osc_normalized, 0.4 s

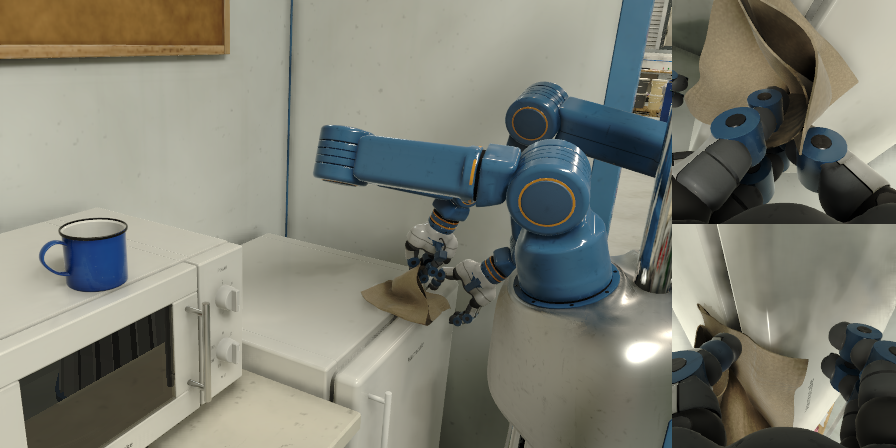R 430 102 845, 45 55 -71, -55 -45 -70, 65, tips 0 -45 116, 15 43 117, -15 43 117. L 409 197 933, 26 26 -93, 13 95 30, 0, tips 0 1 114, 22 -5 118, -18 -2 117. Camera -715 722 1426, 91 -27 -31, -27 -96 5

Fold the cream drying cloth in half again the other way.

[0.077, 0.105, 0.062, 0.000, 0.000, 0.000, -0.14, 0.000, 0.000, 0.000, 0.000, 0.000, 0.000, 0.000, 0.000, 0.000, 0.000, 0.000, 0.000, 0.000, 0.000, 0.000, 1.00, 0.000, 0.003, 0.007, -0.004, -0.013, 0.007, 0.000, -0.006, 0.006]
